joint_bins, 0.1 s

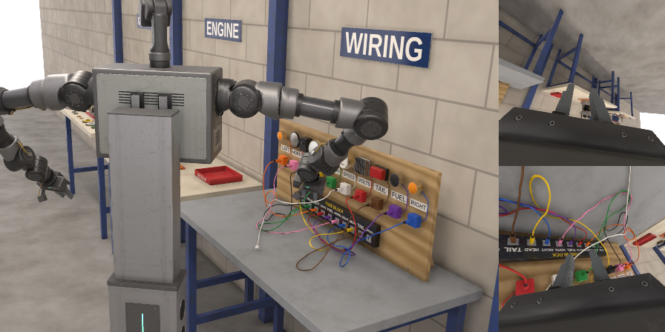R joints 3 87 -62 129 17 -42 92, 380 -467 203, 68 -4 -73, 20 97 14, 30. L joints 19 84 -84 110 20 -14 70, 383 487 137, 69 -18 -71, 26 97 0, 30. Torso joints 937. Base. Camera -1596 -483 865, 95 12 -27, 13 -99 3

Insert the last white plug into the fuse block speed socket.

124 125 125 124 134 138 110 69 128 128 128 128 128 128 128 69 128 128 128 128
